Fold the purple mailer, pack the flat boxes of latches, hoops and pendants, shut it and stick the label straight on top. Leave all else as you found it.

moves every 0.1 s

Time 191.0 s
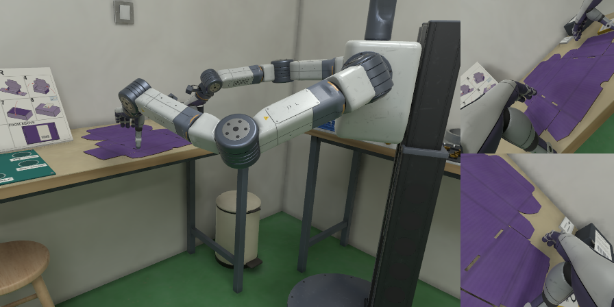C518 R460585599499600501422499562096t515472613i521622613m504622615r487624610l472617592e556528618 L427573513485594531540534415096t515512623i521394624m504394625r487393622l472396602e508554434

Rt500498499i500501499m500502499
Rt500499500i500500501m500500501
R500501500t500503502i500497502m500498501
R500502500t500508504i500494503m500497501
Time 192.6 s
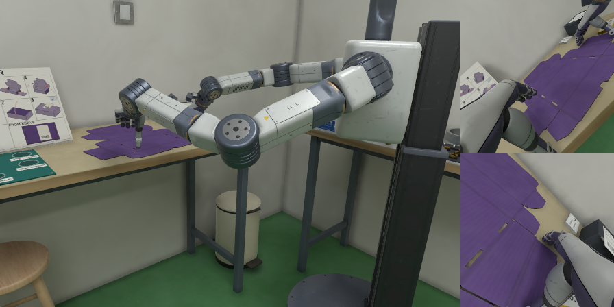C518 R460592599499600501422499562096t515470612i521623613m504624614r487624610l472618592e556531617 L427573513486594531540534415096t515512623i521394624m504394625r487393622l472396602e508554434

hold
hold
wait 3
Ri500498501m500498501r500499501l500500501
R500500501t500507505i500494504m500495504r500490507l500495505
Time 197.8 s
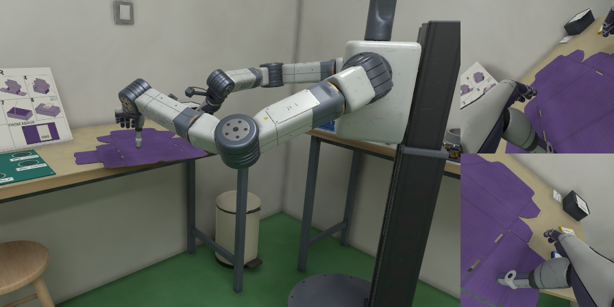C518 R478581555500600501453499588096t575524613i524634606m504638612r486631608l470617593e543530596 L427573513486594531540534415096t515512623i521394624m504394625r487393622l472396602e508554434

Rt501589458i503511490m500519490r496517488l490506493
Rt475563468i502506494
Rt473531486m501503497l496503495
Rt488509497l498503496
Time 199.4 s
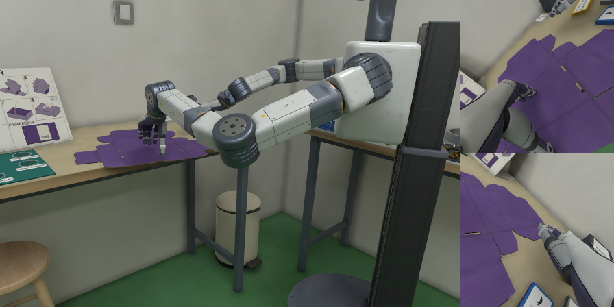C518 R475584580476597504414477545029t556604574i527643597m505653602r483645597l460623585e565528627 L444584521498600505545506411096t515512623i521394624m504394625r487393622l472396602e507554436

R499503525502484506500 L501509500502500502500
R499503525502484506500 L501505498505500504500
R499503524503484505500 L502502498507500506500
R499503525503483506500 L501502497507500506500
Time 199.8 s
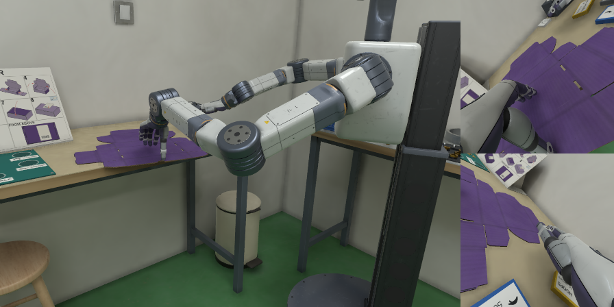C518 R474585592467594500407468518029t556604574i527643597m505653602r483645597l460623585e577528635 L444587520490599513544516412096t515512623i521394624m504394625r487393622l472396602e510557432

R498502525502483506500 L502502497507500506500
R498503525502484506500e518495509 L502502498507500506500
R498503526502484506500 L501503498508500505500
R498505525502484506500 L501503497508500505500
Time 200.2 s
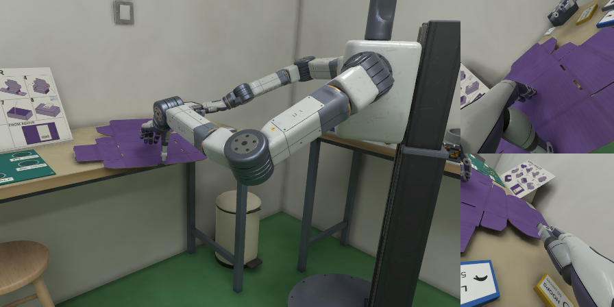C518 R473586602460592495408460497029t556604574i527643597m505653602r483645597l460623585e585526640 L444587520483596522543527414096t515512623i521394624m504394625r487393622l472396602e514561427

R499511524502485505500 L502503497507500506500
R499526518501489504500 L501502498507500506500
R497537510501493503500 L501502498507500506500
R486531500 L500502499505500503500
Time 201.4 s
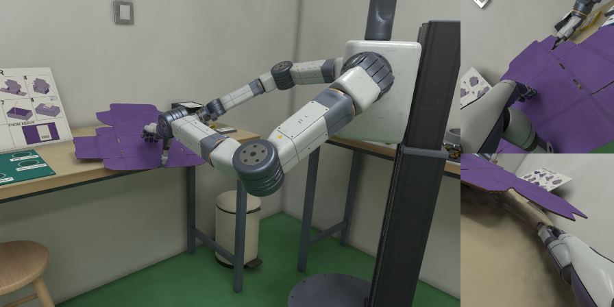C518 R443601603456589489413455480030t556604574i527643597m505653602r483645597l460623585e559533620 L445588519474591533540541418096t515512623i521394624m504394625r487393622l472396602e519565422

R468500494 L500500500499500499500
R480498496 L498498502495500495500
R494497498 L497495504490500491500
R501498501500500500500 L497492505487500489500
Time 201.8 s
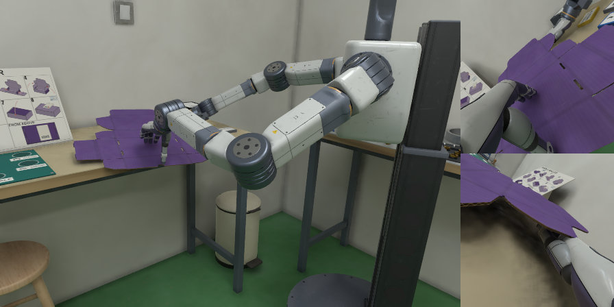C518 R436600601456589490413455480030t556604574i527643597m505653602r483645597l460623585e551533609 L444587520483596523543528414096t515512623i521394624m504394625r487393622l472396602e515562425

R501498500 L497491504486500489500
R500498499500500499500 L499493498488501491500
R500497499 L500496490492501493500
R500497499501499500500 L502500480499500497500
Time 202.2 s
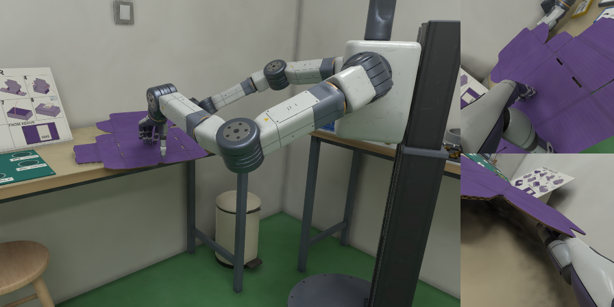C518 R436599601457589489413455479030t556604574i527643597m505653602r483645597l460623585e550531609 L444585517495599509545510411096t515512623i521394624m504394625r487393622l472396602e509555432

R501497499 L505505473505499501500
R501497499500499499500 L505512476508500504500
R500497499 L504517483508500505500
R500498499 L502518492507500504500e513509485
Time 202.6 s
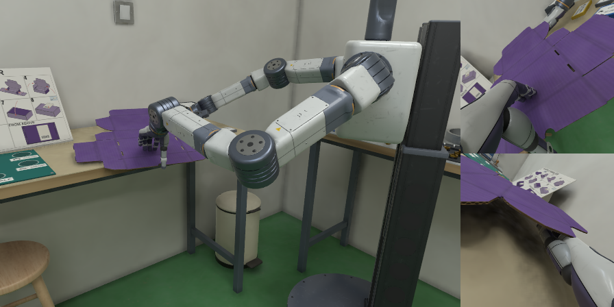C518 R436598600457590489413456478030t556604574i527643597m505653602r483645597l460623585e550530609 L446590509489598519544522413096t515512623i521394624m504393625r487393622l472396602e516559421

R501498500 L500517498506500503500
R500497500500499500500 L500516500505500502500
R500498499 L500518500504500501500
R499498499500499499500 L500520500504500501500m500502501
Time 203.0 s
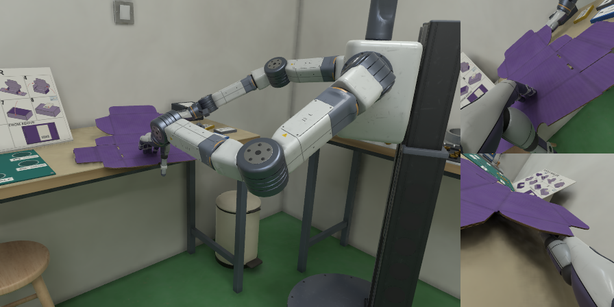C518 R437597600457590489413456477030t556604574i527643597m505653602r483645597l460623585e550529609 L446593509485595528543532416096t515512623i521394624m504391624r487393622l472396602e520563418

L500521501503500500500
R498499500 L500519501m499505502
Li500502501
Li500503501m499507503
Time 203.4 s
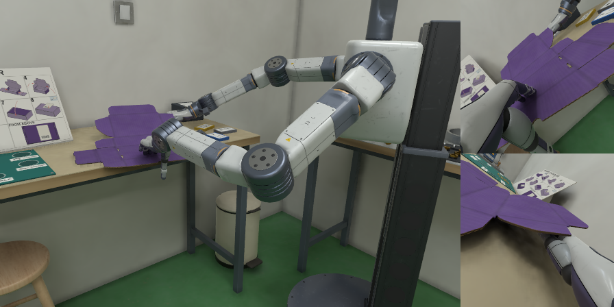C518 R437596600458590489413456477030t556604574i527643597m505653602r483645597l460623585e550528609 L446595509481592534542539418096t515512623i521392623m504389623r487393622l472396602e523565417

Li500504502m500508504
Lm500509504
R498500500500499499500 Li500505502m500510504
R498488498501494496500 L500516502m499511503
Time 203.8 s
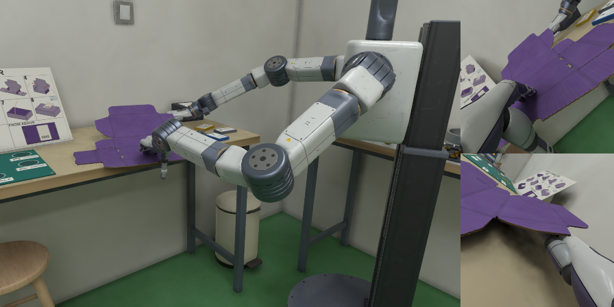C518 R437595599459590488413457475029t555604574i527643597m505653602r483645597l460623585e550528609 L446595509481592534542539418096t515512623i521393624m504390625r487393622l472396602e523565417

R497473495503489492500e490475487 L500517501496501497500m499511503
R498463492504486490500e490473485 L500518501i500504502m500512503
R502462488504486488500e492474485 L500519501496500497500
R506463482505488489500e496470491 L500520501496500496500m500513503
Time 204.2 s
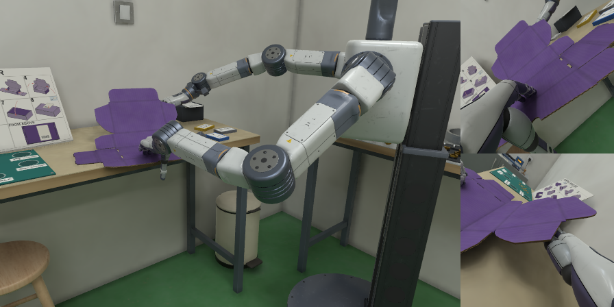C518 R439579595475596488415472455030t554604575i527643597m505653602r483645597l460623585e546517603 L446596509479591537541542419096t515512623i521393624m504390625r487393622l472396602e523566417

R510466476505490489500e500468495 L501520501496500496500i500505502m499514503
R512470471505493489500e503466496
R515475467505496490500t502500499e505463497 Lm499515503
R518484465505499491500e506464497 L500519500i500506502m500516503
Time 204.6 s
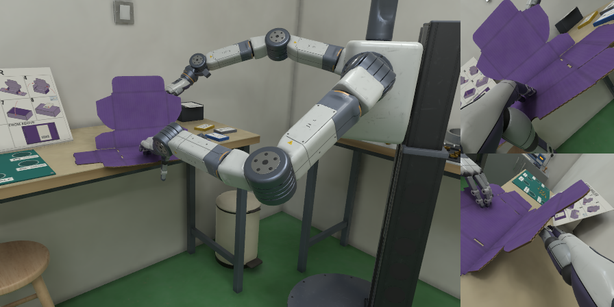C518 R446567582490599494416489447029t554604575i527643597m505653602r483645597l460623585e547502601 L446596509479590538541543420096t515512623i521393624m504390625r487393622l472396602e524567416

R520491463505500491500t503500498e506469495
R522502464504501491500e506477496 Li500507502m500517502
R523511465504501492500t504499499e504484496 Lm500518502
R522521469504501493500t504498500e501491496 Lm500519503
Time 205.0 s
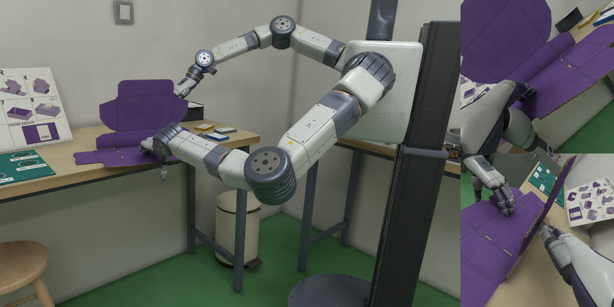C518 R458568567502600502415503448028t554605573i527643597m505653602r483645597l460623585e549491599 L446596509479590538541543420096t515512623i521393624m504391624r487393622l472396602e524567416

R519527475503502494500t504498501e498495492
R511521485502501496500t504498501e497497492 Li500508503m500519503
Re498500496 Lm500520503
R498504500 Lm500521503
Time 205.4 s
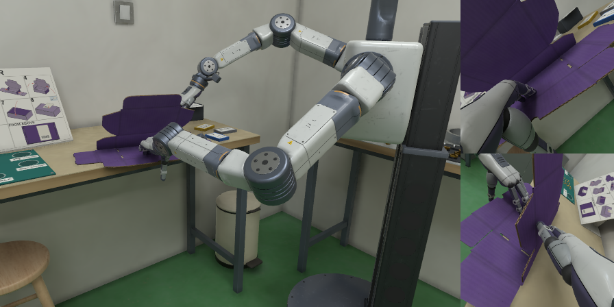C518 R463574562506600504414507449029t557604573i527643597m505653602r483645597l460623585e549489597 L446596509479590538541543420096t515512623i521393624m504391624r487393622l472396602e524567416

R498503501500500499500t501499501
Lm500522503
Li500508502
R497503500t500499501 Lm500522503
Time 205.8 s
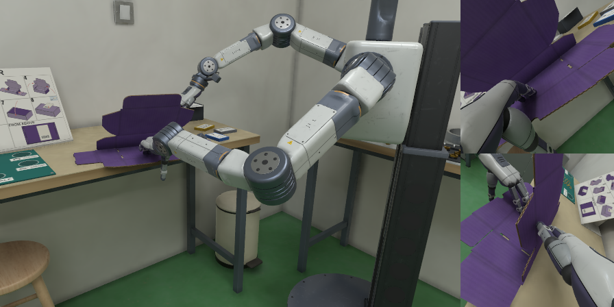C518 R463574562507600504414508450030t557604574i527643597m505653602r483645597l460623585e549489597 L446596509479590538541543420096t515512623i521394624m504391625r487393622l472396602e524567417

R497509498504500496500 Lm500523502
R497517495508499491500t500499501e487508479
R490513492512497489500e482517473
R482502491515496490500e481522468 Lm500523503
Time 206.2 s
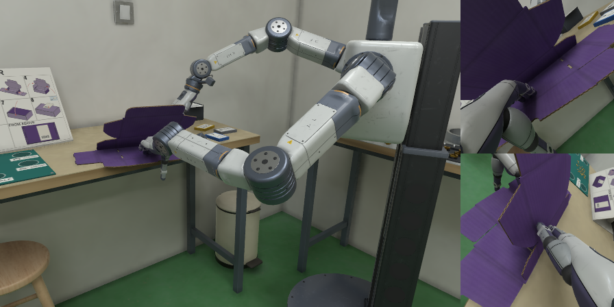C518 R462578561516598514416521449030t556603574i527643597m505653602r483645597l460623585e544493590 L446596510479590538541543420096t515512623i521395624m504392625r487393622l472396602e524567417

R479497490516495492500e481525463
R481498490514495493500t499501501e483527462 Lm500524503
R488504492509497495500i500500499e488521473 Li501509502
R495511495504499497500t500501500e495514489 Li501510503
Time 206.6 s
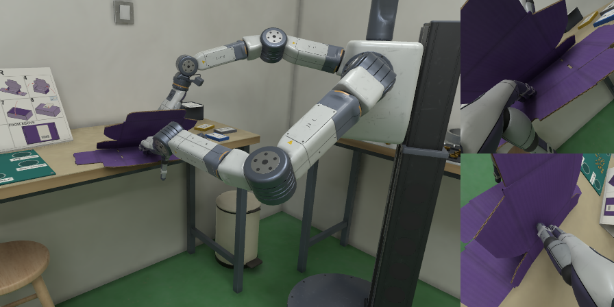C518 R456576557523592532422537450030t555603575i526644596m505653602r483645597l460623585e538503577 L446595509479590538541543420096t515512623i521395624m503392625r487393622l472396602e524567417

R498516498e497512497 Li500512503m501525502
R498520499i501499501e498513498
R498523499t497501499e497515496 Li501513503
R498524499i501496505e497517494 Li501513503
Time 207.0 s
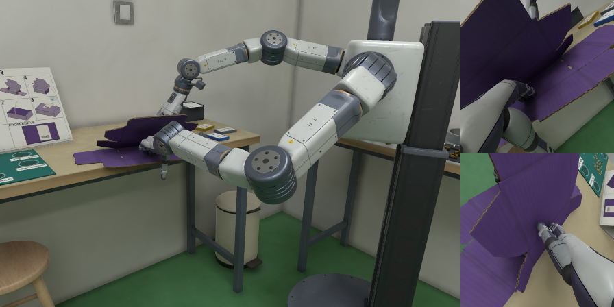C518 R456579557520593530421534449031t554604574i526648590m505653602r483645597l460623585e538505579 L446595510479590537542543420096t515512623i521396624m503393625r487393622l472396602e524567417

R499525499t501500500e496518492 Lm502525501
R499527499i501493509e495518487
R499525499i501492510e494518484
Ri501491512e494519483
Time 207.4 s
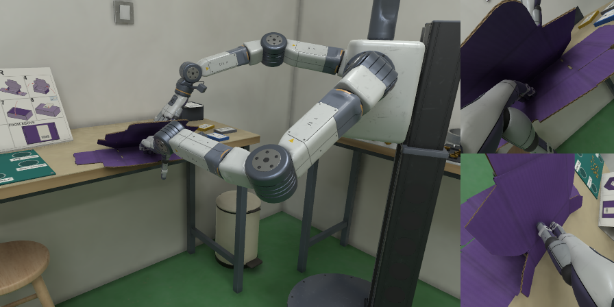C518 R456581557517594528420530448032t556604574i527650588m505653602r483645597l460623585e538507582 L446595510479590537542543420096t515512623i520396625m503393625r487393622l472396602e524567417

Ri501489514
hold
hold
R500515499i502488514
R500508499i502487515e494512481 Lm503525501
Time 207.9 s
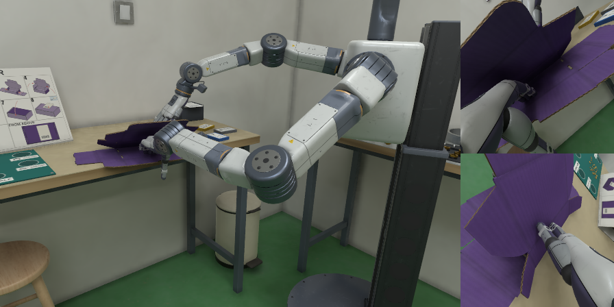C518 R456581557517595527420529448032t555604574i526649589m505653602r483645597l460623585e539507582 L446595510479590537542543420096t515512623i521397625m503394625r487393622l472396602e523567417

R500502499i502486516e494511483 Li501513503
R501498501e497508487
R503495505504500495500i503486515e498503499
R504494508500501498500i503486514e504497512
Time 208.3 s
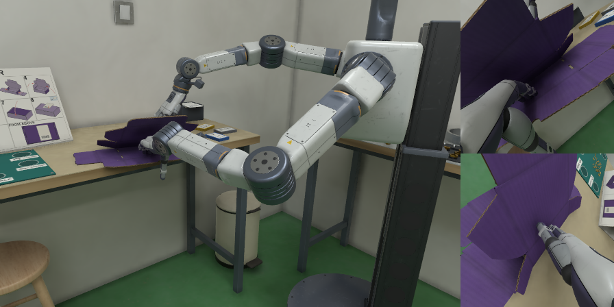C518 R456577556521593530421534449029t556604574i527643598m505653602r483645597l460623585e539508583 L445595510479590538542544420096t515512623i522397625m505394625r487393622l472396602e524567417

R508497511495502501500 L502521498m500524502
R512503510490504505500i500491508e517487538 Li499512503
R515504509486504507500e521478538
R514503509485504507500i499497503e522476531
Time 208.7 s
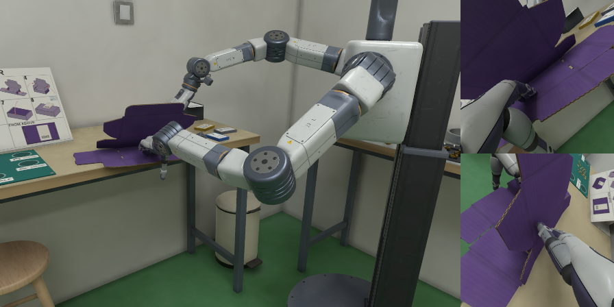C518 R461577560514598515416520449024t556604574i527632608m505653602r483645597l460623585e545502598 L446595510479590538542544420096t515512623i522397625m505394625r487393622l472396602e524567417

R503491511488502508500i500500499e517484524
R490479514493499507500i499507494e512496518
R481475518496498506500i499509492
R478480522496499505500i499508492 Lm500523501
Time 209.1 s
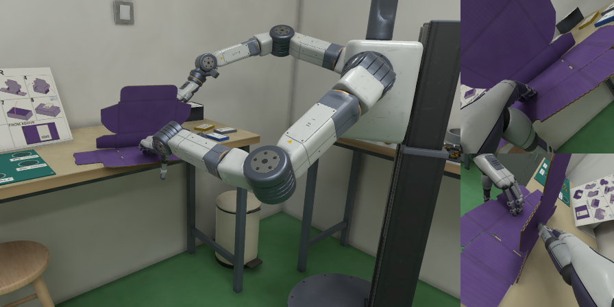C518 R459569566503600502415504448026t555604574i527637604m505653602r483645597l460623585e550499606 L446595510479590538542544420096t515512623i521397625m505394625r487393622l472396602e524567417

R477488526496498505500i500506494
R476495529497498505500i500504496
R479502529497499505500 Li499512502
R484506525497499505500i500501498
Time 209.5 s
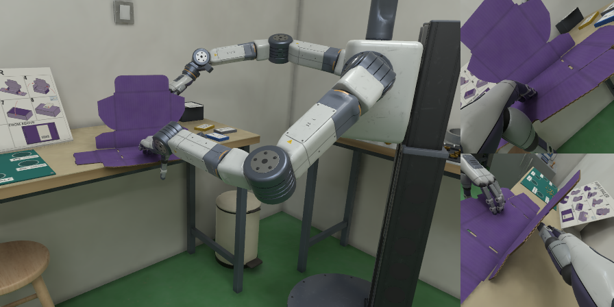C518 R450565577495600497416494446030t556604574i527644597m505653602r483645597l460623585e550507608 L446595510479590538542544420096t515512623i521397625m504394625r487393622l472396602e524567417

R496507522498500504500i500502498
R509506520499500502500 Li499513503
R517504518 Lm500522502
R520504515 Li500513503
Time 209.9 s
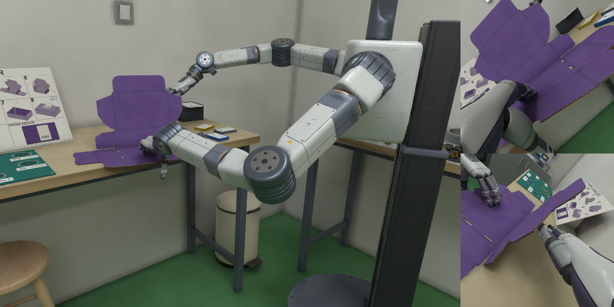C518 R453566586491599494417490446030t556604574i527645595m505653602r483645597l460623585e555509615 L446595510479590538541544420096t515512623i520398625m504395625r487393622l472396602e524567417

R521505514i500499501 Li500511502m501521502
R521505513
R521504514i500499501
R521504514
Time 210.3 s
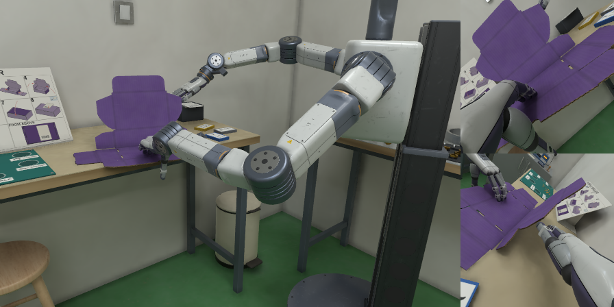C518 R462567592491599495417489446030t556604574i527644596m505653602r483645597l460623585e564507625 L446595510479590538541544420096t515512623i521397625m504394625r487393622l472396602e524567417

R520505514
R519504514
R513503509
R504503503 Lm501521502
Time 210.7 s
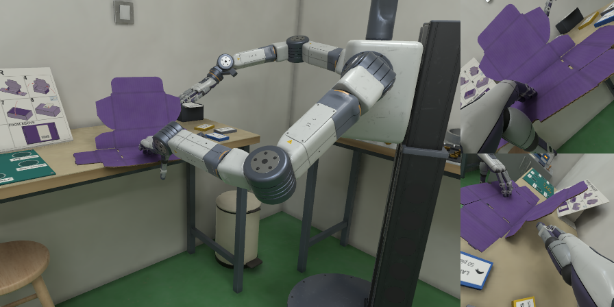C518 R472568598491599495417489446030t556604574i527644597m505653602r483645597l460623585e572506631 L446595510479590538541544420096t515512623i521397625m504394625r487393622l472396602e524567417

hold
Li500511503
hold
Lm500520502
hold
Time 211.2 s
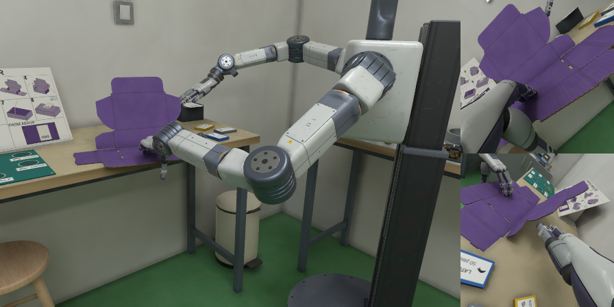C518 R472568598491599495417490446030t556604574i527644597m505653602r483645597l460623585e572506631 L446595510479590538542544420096t515512623i521397625m504394625r487393622l472396602e524567417

R495503501
R494504501
hold
hold
hold
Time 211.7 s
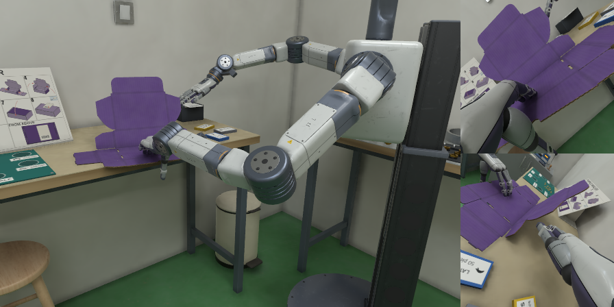C518 R471569598491599495417490446030t556604574i527644597m505653602r483645597l460623585e572506631 L446595510479590538541544420096t515512623i521397625m504394625r487393622l472396602e524567417

R511502506 L501515498494501496500
R521502512 L501509498495501496500
R517501510 L501504498
L501499498496500497500
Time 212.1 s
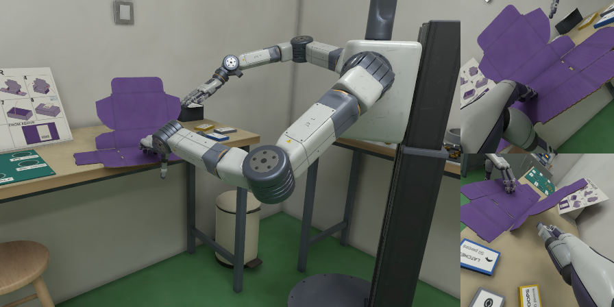C518 R478569602491599495417490446030t556604574i527644597m505653602r483645597l460623585e578505635 L446594510480591537541542419096t515512623i521402626m504399627r487393622l472396602e523566416

R499501499 L500496498498500498500m501514501
L499494498500500499500t500498501i500505501m501511500r500503500l500502501
L496497498503500501500i500496499m500505499
L492500497507500503500t500496501i500492498m500495498r500504500l500503501
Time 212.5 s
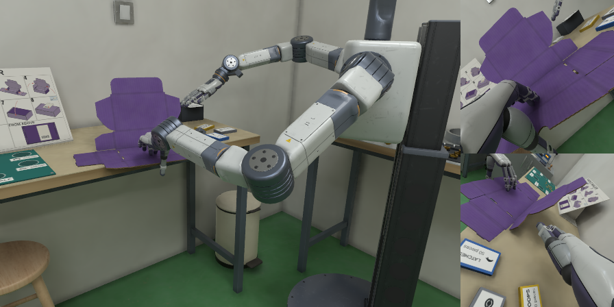C518 R477569602492600495417490446030t556604574i527644597m505653602r483645597l460623585e578505635 L445592509480590539541544420085t515511623i521408628m505413627r488396622l472397603e524566416

L489503495509500504500i500492498m499488499
L488504494509500505500t500496501i500498499m499491499r500504500l500502502
L488505494509500505500m500495499l500500501
L489504495509500504500t500495500i500503499m500501499r500505500l500503502
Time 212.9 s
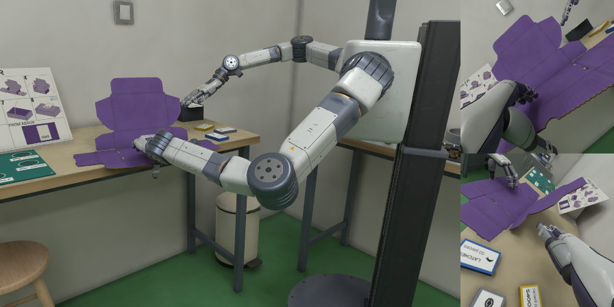C518 R477569602492599495417490446030t556604574i527644597m505653602r483645597l460623585e578505635 L440593507474582551538557427089t515506625i521402626m504402625r488400622l472399604e527571418

L491503496508500504500t500493501i500502500m500502500r500503500
L494503498506500503500t500497500i500503500m500504501r500504500l500503501
L496502500t500498500m500502500r500503500l500503501
L498502501502499501500t500489501i500507501m500503500r500505500l500503501
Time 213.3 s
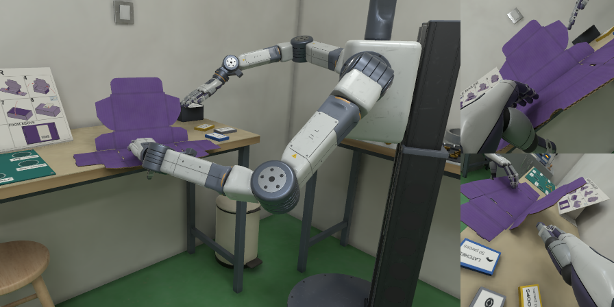C518 R477569602492600495417490446030t556604574i527644597m505653602r483645597l460623585e578505635 L437594506470576558535565432081t515501625i521405626m504405626r488405622l472406607e529576422

L498501502t500498500i500503500m500503500
L498502502501500500500t500500499i500503499m500505500r500505500l500501500
L498500502t500502499i500501499r500503500
L498501502501500501500t500499499i500504500m500505500r500504500l499501500
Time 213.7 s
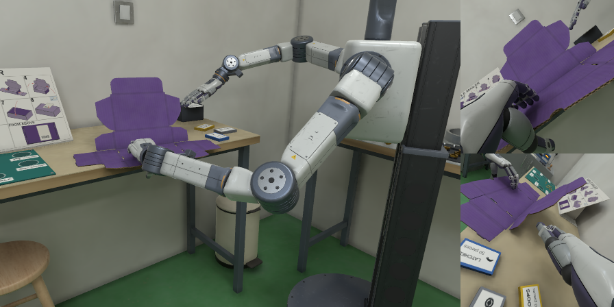C518 R477569602492600495417490446030t556604574i527644597m505653602r483645597l460623585e578505635 L436594507469575559535566434072t515497625i521410625m504410625r488410621l473412609e529577424

L499501502t500497500
L500502502t500496500
L500504501t500494500i500503500m500501500
L500508500t500498500i500501500
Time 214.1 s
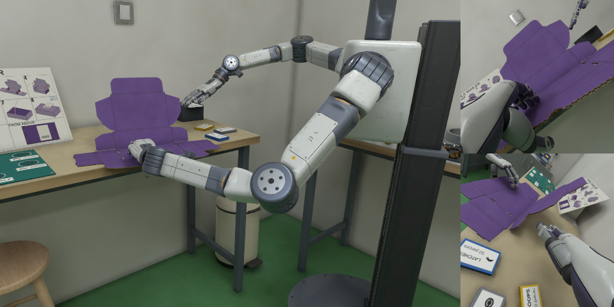C518 R477569602492599495417490446030t556604574i527644597m505653602r483645597l460623585e578505635 L436595507469574559534567434064t515493625i521414626m504413625r488413621l473415610e529578425

L500511500t500495500i500503500m500502500
L500512500t500501500i501500500m500501500l499496499
hold
Ll499496499
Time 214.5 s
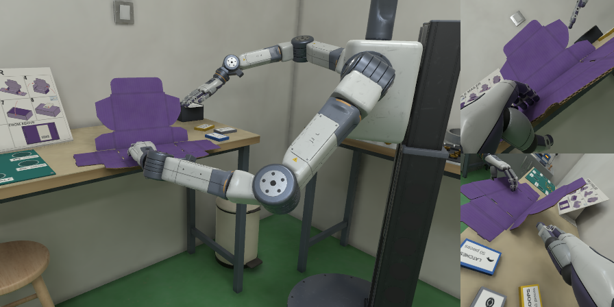C518 R478569602491599495417490446030t556604574i527644597m505653602r483645597l460623585e578505635 L436596507468573560533569435066t515492625i521411625m504410625r488413621l472412610e530579426

Li500503500m500505500l500498499
Li500504500
Lm499506500l501500500
Li500505501m499507501l500498499
R499500501
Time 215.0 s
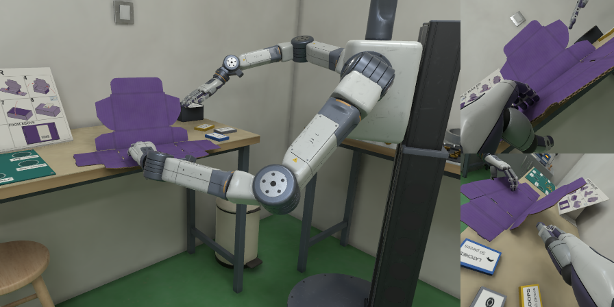C518 R478569602491599495417490446030t556604574i527644597m505653602r483645597l460623585e578505635 L436596507468573561533569436066t515493625i521412625m504411625r488413621l473413610e530579426

L499509501i500505500m500508500
R499500500 Li500505500l499498499
R499501500 Li500505500m500508500l499498499
Li500505500
Lm499508500l500498499
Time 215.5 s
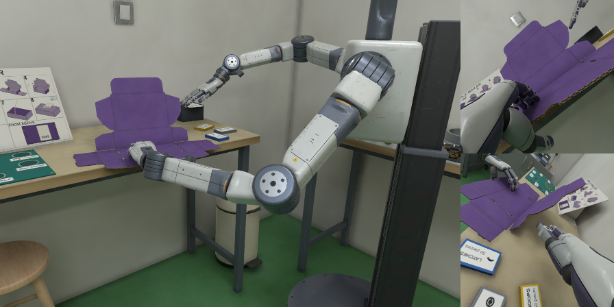C518 R478569602491599495417490446030t556604574i527644597m505653602r483645597l460623585e578505635 L436596507467572561533569436065t515493625i521413625m504412625r488413621l473416611e530579427

Rt503498501i500498502 Li500506500m499509500l499496499
Rt519481511i498490510m499494506r500498503
Rt521453530i497482517m499479516r501490510l502497504 Lm500509500
Rt499425543i496474520m499467518r503478518l505494507 Lm500510500
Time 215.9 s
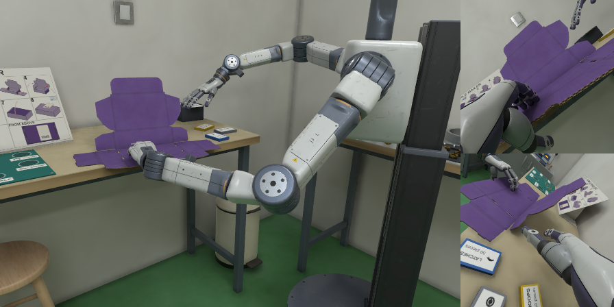C518 R478569602491599495417490446047t577572595i524630610m504638615r483638604l461621588e578505635 L436596507467572561533569436065t515493625i521413625m504412625r488413621l473413610e530579427

Rt455412538i496474516m500466514r504474517l509488513 Ll500497499
Rt446432519m500478507l509487512
Rt461463503i499490504m500487503r502484507l505491507
Rt483483497i500496502l502497503 Lm500510500
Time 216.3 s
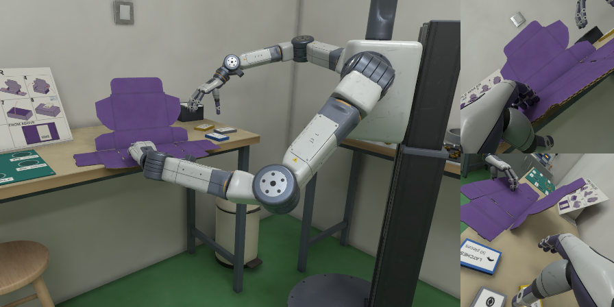C518 R478569602491599495417490446096t523493625i521607623m504608625r487611620l470607600e578505635 L436596507467572561533569436065t515493625i521414625m504412625r488413621l473412609e530579427

Rt494492498l501498501 Lm500511500
Rt494496499r500497501l501498502
Rr500499500l501497502 Lm500511499
Rt497502500i500499500m500498500r500498500 Lt500499500m500509499r500501500
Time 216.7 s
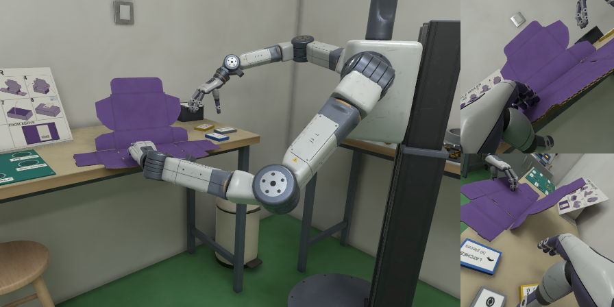C518 R478569602491599495417490446096t516488623i521606624m504606625r487607622l471604602e578505635 L436596507467572561533569436064t515493625i521414625m504413626r488413621l473412609e530579427

Rt498512501i500488501m500488500r500488500l501491505 L499510501497500497500t500497500i500504500m500504499r500506500l500505500
Rt499516501i500484501m500488500 L499509501496500497500t500493500i500505500m500503500l500505500
Rt500515500i500486500m500488500r500489500l501493504 L499507502495500497500l499503499
Rt500513500i500488500m500488500r500489500l500490504 L498505503493500496500m500503500r500501500l499499498
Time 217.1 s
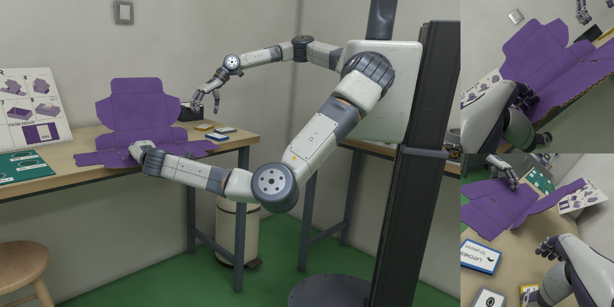C518 R478569602491599495417490446070t515505624i521588625m504592625r488593622l472595607e578505635 L436595508469575558535566434058t515486625i521415625m504413625r488417622l473418611e529578426

Rt500513500i500487500m500488500r500489500l500491503 L498504503491501495500r500501500e487483492
Rt500514500i500487500m500488500r500489500l500489501 L499503503490501494500r500501500
Rt500511500i500488500m500488500r500488500l500489500 L499503503489500494500
Rt500509500i500495500m500488500r500488500l500490499 L499502504488500494500
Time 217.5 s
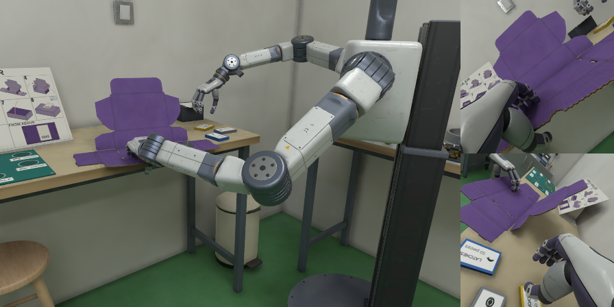C518 R478569602492599495417490446038t515520624i521572625m504575625r488577622l472580609e578505635 L435594508474583549538555426058t515486625i521415625m504412625r488418622l473417609e524571423

Rt500501500i500495500m500495500r500495500l500495500 L498501503487500493500
Rt500501500m500496500r500495500l500494500 L498500503486500492500r500501500
Ri500499500m500499500 L498500503485500492500t500498500
Rt501510498i500496499m500497499 L498499504484500492500t500493499i500507500m500507500r500501500l500503500
